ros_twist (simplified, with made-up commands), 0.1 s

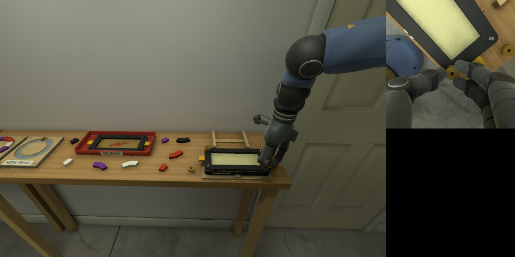R 604 -243 950, 0 1 -100, 71 -71 -1, 11, tips 0 -18 176, 15 16 178, -15 15 178. Base. Head 2 35. Camera 143 -3 1413, 82 3 -58, 3 -100 0

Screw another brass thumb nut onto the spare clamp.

twist: {linear: {x: 0.011, y: 0.000, z: -0.001}, angular: {x: -0.10, y: 0.01, z: -1.79}}
gripper: {position: 0.000}
thumb: {thumb_x: 0.000, thumb_y: 0.000, thumb_z: 0.000}
index: {index_x: 0.000, index_y: 0.000, index_z: 0.000}
middle: {middle_x: 0.000, middle_y: 0.000, middle_z: 0.000}
cmd_vel: {linear: {x: 0.000, y: 0.000}, angular: {z: 0.00}}
head: {pan: 0.00, tilt: 0.00}
